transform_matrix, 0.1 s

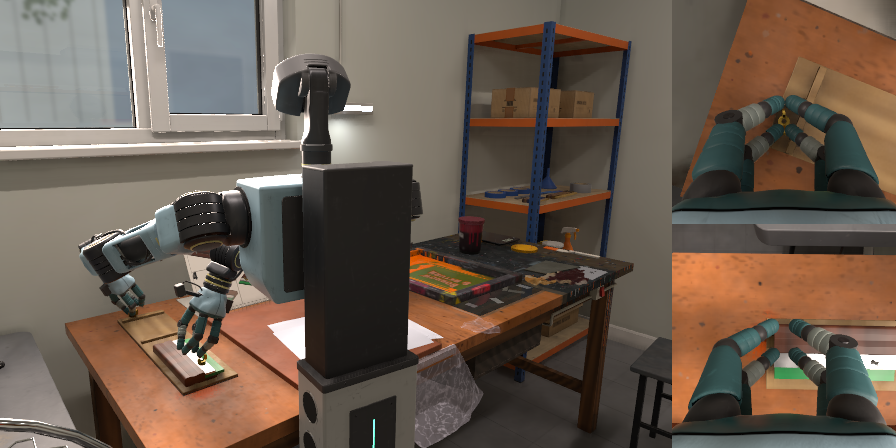R 182 248 90, -7 46 -88, 99 17 1, 9, tips 19 -13 131, 19 13 131, -19 13 131, -19 -13 131. L 636 303 40, 22 -39 -89, -87 -49 0, 0, tips 19 9 130, 19 -7 129, -19 -7 131, -19 9 131. Base. Camera -829 476 574, 84 -50 -21, -51 -86 0
right matrix: -0.151 0.986 -0.074 0.182 0.871 0.168 0.461 0.248 0.467 0.006 -0.884 0.090; gripper: 0.009; thumb: 0.019 -0.013 0.131; index: 0.019 0.013 0.131; middle: -0.019 0.013 0.131; ring: -0.019 -0.013 0.131
left matrix: 0.436 -0.873 0.217 0.636 -0.780 -0.487 -0.393 0.303 0.449 0.002 -0.894 0.040; gripper: 0.000; thumb: 0.019 0.009 0.130; index: 0.019 -0.007 0.129; middle: -0.019 -0.007 0.131; ring: -0.019 0.009 0.131
base: 0.000 0.000 0.000

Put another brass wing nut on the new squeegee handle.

right matrix: -0.151 0.986 -0.074 0.182 0.871 0.168 0.462 0.248 0.468 0.005 -0.884 0.090; index: 0.019 0.012 0.131; middle: -0.019 0.012 0.131; ring: -0.019 -0.013 0.132
left matrix: 0.450 -0.864 0.227 0.638 -0.772 -0.504 -0.387 0.303 0.448 -0.002 -0.894 0.040; gripper: 0.001; index: 0.019 -0.008 0.129; middle: -0.019 -0.004 0.129; ring: -0.019 0.005 0.130
